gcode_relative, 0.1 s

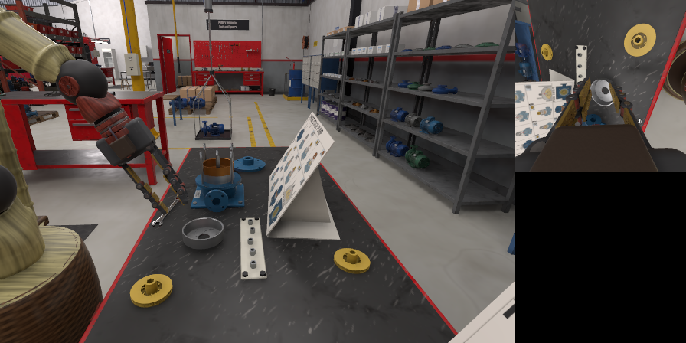R 433 -39 153, 49 -2 -87, -87 -8 -48, 40. Camera 552 -614 435, 11 93 -36, 99 -12 1

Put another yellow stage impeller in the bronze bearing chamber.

G91 G1 X-6.4 Y-20.4 Z-9.6 A-0.7 B3.7 C0.3 S39.7
